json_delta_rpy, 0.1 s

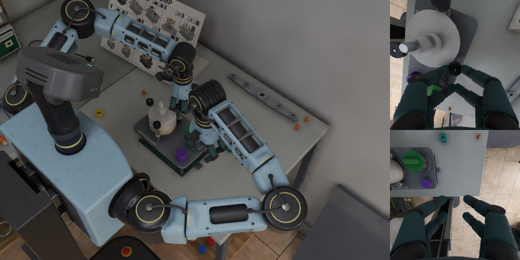R 343 -146 260, 0 0 -100, -1 -100 0, 29, tips 18 -22 131, 19 23 131, -19 23 131, -19 -23 131. L 464 56 167, 0 0 -100, 95 33 0, 17, tips 20 16 130, 19 -17 130, -19 -5 126, -19 4 126. Base. Camera -145 -567 1230, 43 41 -81, 68 -73 0

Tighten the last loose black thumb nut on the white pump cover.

{"left": {"position": {"x": -0.4, "y": -0.2, "z": 0.0}, "rotation": {"roll": 0.0, "pitch": 0.0, "yaw": -1.1}, "grip": 0.01, "index": {"index_x": 0.5, "index_y": 0.9, "index_z": -1.1}}}
